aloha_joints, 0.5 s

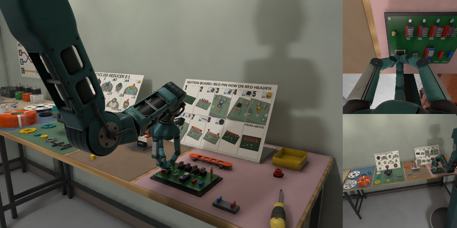R joints 5 13 91 34 -83 122, 493 23 48, 1 0 -100, -58 -81 -1, 0, tips 0 -7 152, 6 4 151, -8 4 151. Torso joints 737. Base. Camera -184 -436 414, 82 52 -24, 53 -85 -2
[0.093, 0.229, 1.597, 0.595, -1.443, 2.138, 0.00, 0.000, -0.007, 0.152, 0.006, 0.004, 0.151, -0.008, 0.004, 0.151, 0.737, 0.000, 0.000, 0.000]

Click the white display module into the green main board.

[0.093, 0.249, 1.606, 0.589, -1.492, 2.169, 0.00, 0.000, -0.006, 0.151, 0.004, 0.003, 0.150, -0.005, 0.003, 0.150, 0.737, 0.000, 0.000, 0.000]
